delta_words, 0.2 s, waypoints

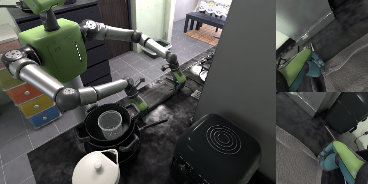R 6 777 621, 0 100 0, 68 0 -73, 0, tips 16 35 124, 22 49 125, 7 49 126, -13 47 122, -28 49 110. L 256 781 853, -6 100 6, -69 -9 72, 0, tips 14 -37 125, 19 -53 126, 3 -51 126, -13 -47 122, -27 -49 109. Camera 1659, -2 69 72, 100 3 0

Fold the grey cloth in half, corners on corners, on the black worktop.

R right 0 open 1t503530487i497482491m498490494r500501500l500500500 L left 1 down 2 away 1 tipaway 4 tipleft 4t502497497i502494499m501493499r500490500l498489500
